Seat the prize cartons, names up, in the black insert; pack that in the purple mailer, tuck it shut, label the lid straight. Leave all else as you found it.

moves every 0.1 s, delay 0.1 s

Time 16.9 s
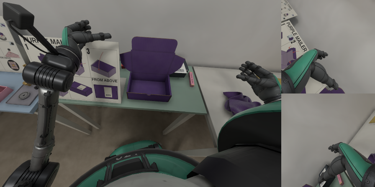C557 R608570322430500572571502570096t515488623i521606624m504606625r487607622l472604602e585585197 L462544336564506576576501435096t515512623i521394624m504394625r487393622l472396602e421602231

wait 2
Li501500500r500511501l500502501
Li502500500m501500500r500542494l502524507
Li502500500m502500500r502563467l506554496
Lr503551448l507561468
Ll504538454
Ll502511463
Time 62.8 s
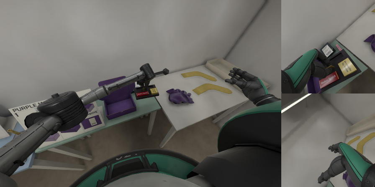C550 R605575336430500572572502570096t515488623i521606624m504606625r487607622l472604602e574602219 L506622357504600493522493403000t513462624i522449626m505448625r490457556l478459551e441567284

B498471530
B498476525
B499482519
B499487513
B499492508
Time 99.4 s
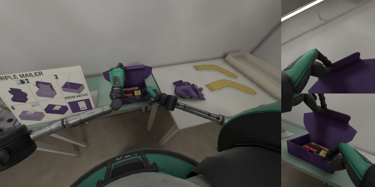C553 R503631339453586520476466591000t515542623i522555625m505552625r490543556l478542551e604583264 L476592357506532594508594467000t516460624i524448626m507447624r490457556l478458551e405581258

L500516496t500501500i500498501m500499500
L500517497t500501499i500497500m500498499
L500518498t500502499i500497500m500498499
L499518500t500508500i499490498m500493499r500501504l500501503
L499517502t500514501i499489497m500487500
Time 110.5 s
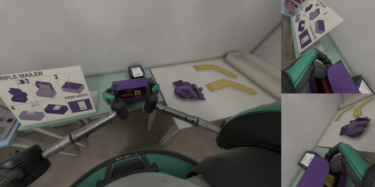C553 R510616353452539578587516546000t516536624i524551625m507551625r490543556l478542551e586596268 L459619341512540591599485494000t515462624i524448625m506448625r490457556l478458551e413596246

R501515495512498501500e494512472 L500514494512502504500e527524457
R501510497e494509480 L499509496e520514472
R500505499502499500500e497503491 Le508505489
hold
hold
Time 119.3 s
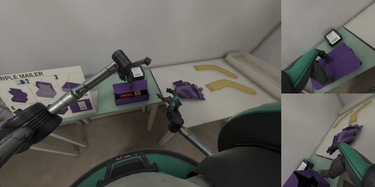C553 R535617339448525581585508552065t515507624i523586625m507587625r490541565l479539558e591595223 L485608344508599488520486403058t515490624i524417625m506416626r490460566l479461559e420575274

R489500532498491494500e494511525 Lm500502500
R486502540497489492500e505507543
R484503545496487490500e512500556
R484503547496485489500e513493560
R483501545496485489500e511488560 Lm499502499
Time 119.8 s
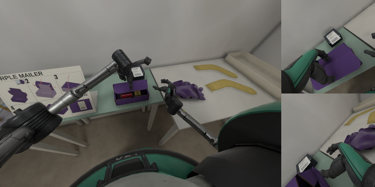C553 R528618359437537568573500568065t515507624i523586625m507587625r490540566l479539559e591598239 L485607344508599488520486403058t515490624i524417625m507416626r490460566l479461559e420575273

R483500543496485489500e509484558
R483500539497485489500e506481554
R482498535497485489500
R481497531497485489500
R480496527497485490500 Lm500501500
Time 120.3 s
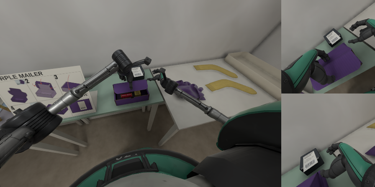C553 R517619379430554547550491586065t515507624i523586625m507587625r490540566l479539559e594590269 L485608344508599488520486403058t515490624i524417625m506417625r490460566l479461559e420575273

R479495521497485490500 Lm500501501
R478494517498485489500
R476493511498485489500
R475491506498484490500
R475489499499484490500e494472526
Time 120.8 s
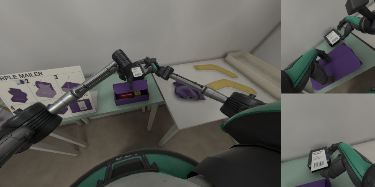C553 R504616388431568524521487597065t515507624i523586625m507587625r490540566l479539559e590578289 L485607344508599488520487403058t515490624i524417625m506417625r490460566l479461559e420575273

R474489494499484490500 Lm501501500
R474489491499484490500
R473491491499485490500
R475494493498485490500
R476497494498485490500
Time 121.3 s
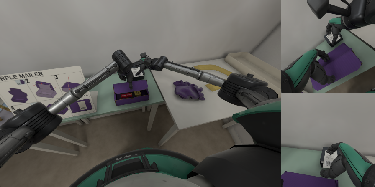C553 R490612384441581504490488599065t515507624i523586625m507587625r490540566l479539559e585566300 L485608344508599488520487403058t515490624i524417625m507417625r490460566l479461559e420575273

R478499496498486490500 Lm500501500
R480502498497487490500 Lm499500500
R481505500497487490500
R482508502498488489500e470492512
R484510503498489489500
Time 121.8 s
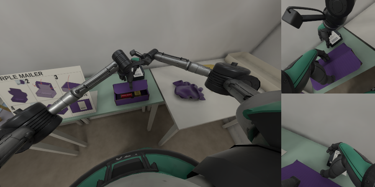C553 R479614382459590487464497593065t515507624i523586625m507587625r490540566l479539559e573561308 L485608344508599488520486403058t515490624i524417625m506417625r490460566l479461559e420575273

R486511505497489489500 Lm501500500
R487513506497490489500
R488514506497491490500
R491512505498493492500
R494508503499495494500
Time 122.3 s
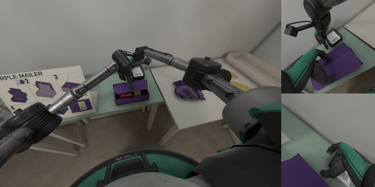C553 R473621385481595475447511584065t515507624i523586625m507587625r490540566l479539559e552559312 L485608344508599488520486403058t515490624i524417625m507417625r490460566l479461559e421575273

R498504502
hold
Lm499501500
hold
R500501499
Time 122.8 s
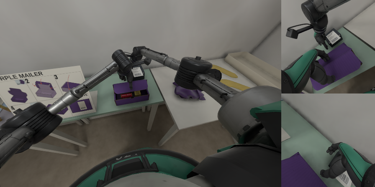C553 R472623385485596475445514583065t515507624i523586625m507587625r490540566l479539559e543558312 L485608344508599488520486403058t515490624i524417625m506416625r490460566l479461559e420575273

R500506498
R501511496
R501512496 L500500499
R501511497 L500501499501499501500
R500509498 L500503499506499502500
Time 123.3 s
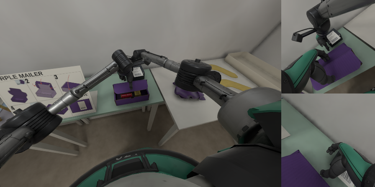C553 R473627384485596475445514583065t515507624i523586625m507587625r490540566l479539559e544560311 L485608344508599488520487403058t515490624i524417625m506416625r490460566l479461559e420575273

R500507498 L500506499512500503500
R500504498 L500507500513500503500
R500503499 L499508502512500502500
R500503499 L499510504510500502500
Rt499500500 L498512505508500502500m500499500
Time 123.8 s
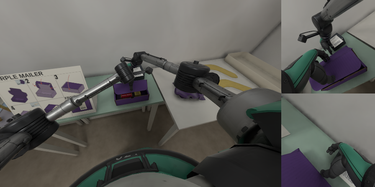C553 R473630384485596475445514583064t515507624i523586625m507587625r490540566l479539559e543561311 L484611345503600508521507403058t515490624i524417625m506417625r490460566l479461559e418578270

L498513507505500501500
L498513507
L498512507501500500500t501499500
Rt500499500 L498512506
L499513505503500501500
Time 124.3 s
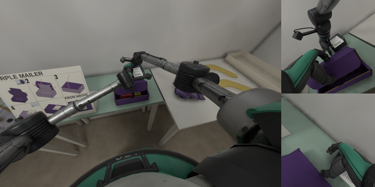C553 R473630384485596474445514583064t515508624i523586625m507587625r490540566l479539559e543561311 L484617348502599514521513403060t515492624i524417625m506417625r490460566l479461559e418580269

L499513502506500501500t500497500
L500512499507500502500t500496500e496503495
L500511496506500502500t500495500
L500509495504500501500
Rt500498500 L501509494502500500500t500494500m500501500
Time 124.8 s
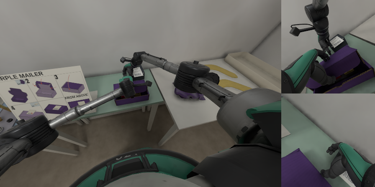C553 R473630384485596474445514583064t515508624i523586625m507587625r490540566l479539559e543561311 L484622348500597524520523405062t515492624i524416625m506415625r490460566l479461559e417582267

L501509493t500495500m500501500
R500502500 L501510493497500499500t500493500i500505501m500505500r500500499l500500499
R500500500 L501510495490500498500t500492500i500507500m500508499r500500497l500500498
R500496501 L501508496483500497500t500491500m500507500l500500497
R500489503 L500506496480500496500r500500497
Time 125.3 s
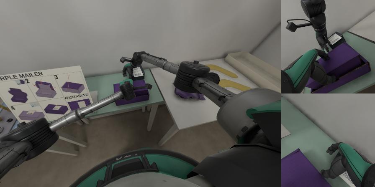C553 R473629383486596474445514583065t515507624i523586625m507587625r490540566l479539559e543561311 L484626345501598517520517404063t515491624i524416625m506411625r490460564l479460558e417583265

R500483505t501500500 L501506495480500495500t500490500m500508500r500500497l501500498
R504480503500501501500t500501500 L500503498480500495500t500489499i499504500m500510499r500500497l501499498
R511478501500503502500 L499500503482500496500t500492499m500509499r500500497l501499498
R523476503500505503500e537490503 L499499508488500498500t500507500i500496500m500501500r500499504l500501504
R533476506500507505500e542490501 L499500511m500499502
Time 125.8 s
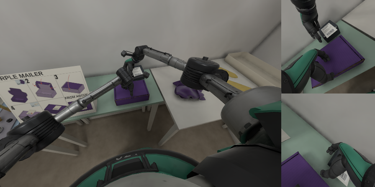C553 R476620385483595475448512584065t515507624i523586625m507587625r490540566l479539559e550558312 L485627344508598485520483404045t515480624i523422625m507419624r490460560l479460555e422581269

R542481509500507506500 L499501509503500500500i501494501m500496502
R547487511500507506500 L499504505509500501500i501495501m499495502r500500502
R549495506500508506500 L499506501512500502500i500499500e492504493
R549503499500509506500 L499507499511500503500m500494501e492504493
R544511488500510507500 L499508499507499502500m500493501e495504495
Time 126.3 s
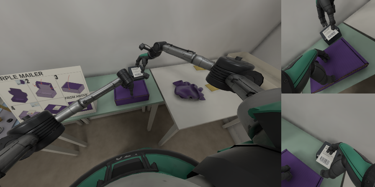C553 R500613389469593480460506591065t515507624i523586625m507587625r490540566l479539559e572556310 L484628347506600496521494402056t515490624i524416625m506420625r490460566l479461559e421581270

R537518476500511508500 L499508500504499501500m500493501
R530522468501511507500 L499505500m500493501
R523524465500510507500
R516524466500509506500
R512521469500507505500 Lm501493502
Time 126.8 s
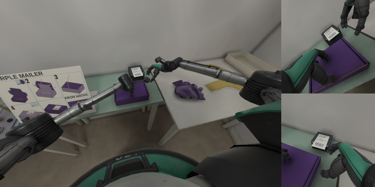C553 R516623374453588489478501598065t515507624i523586625m507587625r490540566l479539559e597559296 L484629347504600501521500402058t515490624i524417625m506418624r490460566l479461559e420581269

R508516475500505505500
R505511483499504503500 Lm501492502
R502506492499502501500
R500503498 Lm500492502
hold
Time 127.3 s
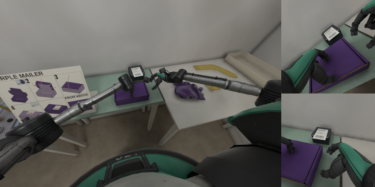C553 R519629364448585493486500599065t515507624i523586625m507587625r490540566l479539559e605560287 L484629347504600501521501402058t515490624i524417625m507418625r490460566l479461559e420581269

hold
Lm500491502
R500500501
R500501502
hold
R500501502 Lm500491502
hold
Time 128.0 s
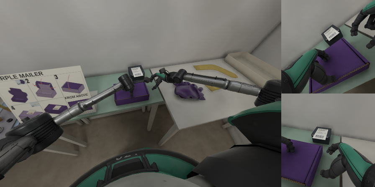C553 R519629364448585492486500599065t515507624i523586625m507587625r490540566l479539559e605560288 L484629347504600502521501402058t515490624i524417625m506417625r490460566l479461559e420581269

hold
R495507500 L499494501m501491502
R491513499e494505504 L497485501499501499500
R488516498 L491480501498506498500m500501500
R487516497 L484480499497510498500m500507498
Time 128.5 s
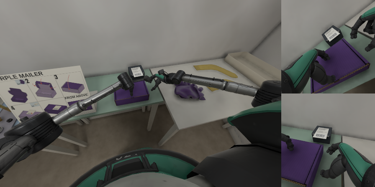C553 R517632364448585492485500599065t515507624i523586625m507587625r490540566l479539559e603561288 L483626347505600501521500402062t515490624i524417625m507409627r490460566l479461559e419581269

R486513495 L478483499496514497500
R484507495 L475489499496516496500m500504499
R483504496 L473492499496517496500
R482502496 L473492499495517496500
R482500495t501500500 L473491499495517497500
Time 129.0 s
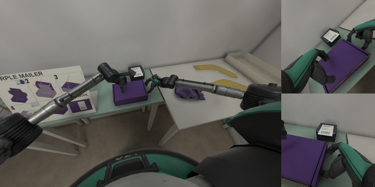C553 R509638362448585492486500599065t514507624i523586625m507587625r490540566l479539559e599567290 L472619346509599492495493400059t515490624i524417625m507416625r490460566l479461559e406576265

R482500495 L473492499495517497500
R484500496 L473492499495516496500
R486499497 L473492498496516496500
R492499498t502500500i501500500 L473492499496517496500
R497500499 L474493499495517497500
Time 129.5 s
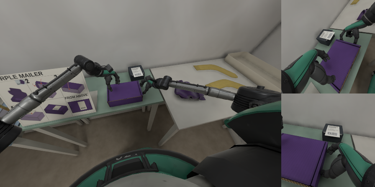C553 R501638360448585492486500599065t514507624i523586625m507587625r490540566l479539559e595571291 L458614345511597480463486408059t515490624i524417625m507416626r490460566l479461559e398570261

Rt501500500 L477493499496515497500
L480493499497513497500e498491504
L484495499497510498500
L489497499498507499500
L495498499499504499500
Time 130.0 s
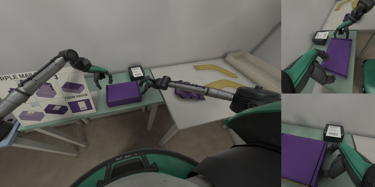C553 R500638360448585492486500599065t515507624i524586625m507587625r490540566l479539559e594571291 L446611345511595471440483422059t515490624i524417625m507416626r490460566l479461559e397566263

hold
Rt499500500
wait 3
R500500499
R500500498
hold
